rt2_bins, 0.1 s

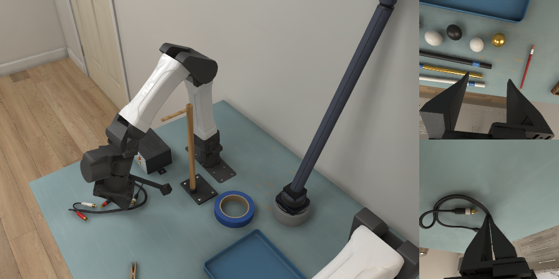R 369 -272 22, 28 -15 -95, 52 85 2, 4. L 398 291 112, 5 -3 -100, 4 100 -2, 75. Camera 559 381 831, -44 -61 -66, -81 59 0

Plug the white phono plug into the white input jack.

0 128 128 128 128 128 127 188 128 128 128 128 128 128 0
